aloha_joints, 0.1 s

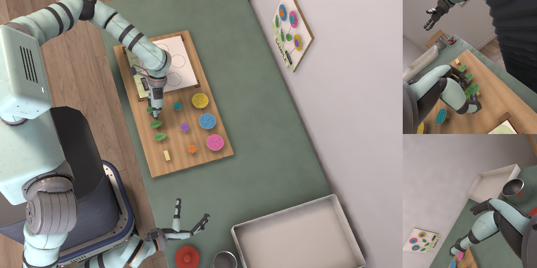R joints -27 25 16 137 56 -33 105, 370 -328 201, 73 68 5, 64 -67 -38, 81, tips 13 -10 103, 18 89 104, 3 90 105. L joints 58 46 -70 94 121 -67 -28, 395 79 42, -20 3 -98, 10 100 1, 12, tips 14 -21 90, 14 -56 91, 5 -36 57. Torso joints 279. Base. Camera 181 -541 1465, 22 31 -92, 92 -39 9
[1.015, 0.801, -1.216, 1.632, 2.107, -1.170, -0.492, 0.15, 0.014, -0.021, 0.090, 0.014, -0.056, 0.091, 0.005, -0.036, 0.057, -0.476, 0.436, 0.284, 2.388, 0.984, -0.581, 1.825, 1.00, 0.013, -0.010, 0.103, 0.018, 0.089, 0.104, 0.003, 0.090, 0.105, 0.279, 0.000, 0.000, 0.000]

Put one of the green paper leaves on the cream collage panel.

[1.013, 0.813, -1.213, 1.641, 2.104, -1.162, -0.481, 0.13, 0.014, -0.021, 0.089, 0.015, -0.053, 0.090, 0.005, -0.036, 0.058, -0.476, 0.435, 0.284, 2.388, 0.983, -0.581, 1.825, 1.00, 0.013, -0.010, 0.103, 0.018, 0.089, 0.104, 0.003, 0.090, 0.105, 0.279, 0.000, 0.000, 0.000]
